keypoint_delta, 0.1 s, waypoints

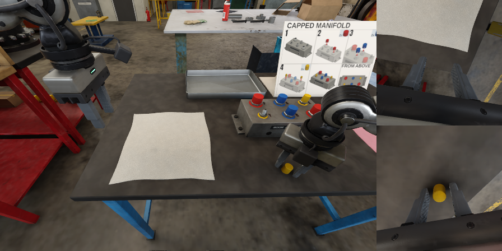R 275 366 203, 0 100 0, 76 0 -64, 36. L -199 224 260, 0 100 0, 0 0 -100, 44. Base. Head 0 45. Camera 383, 0 71 71, 100 0 0

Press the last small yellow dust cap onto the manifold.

R500499499527501479472501525 L500500500500501500498500500 B500500500 E499499
